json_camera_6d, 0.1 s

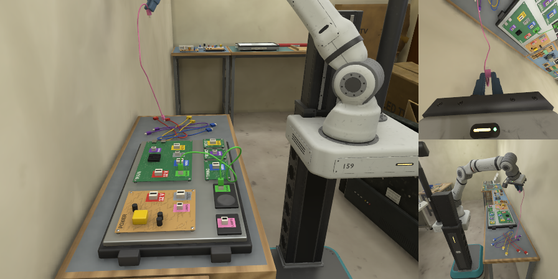R -197 -441 1016, -43 90 -7, 70 28 -66, 13. Base. Camera 468, -1 -91 -41
{"arm": {"position": [-0.197, -0.441, 1.016], "rotation": [0.572, 0.336, 0.748, 0.698, 0.280, -0.659], "gripper": 0.013}, "base": [0.000, 0.000, 0.000]}

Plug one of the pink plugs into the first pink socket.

{"arm": {"position": [-0.197, -0.441, 1.016], "rotation": [0.572, 0.337, 0.748, 0.698, 0.280, -0.659], "gripper": 0.000}, "base": [0.000, 0.000, 0.000]}
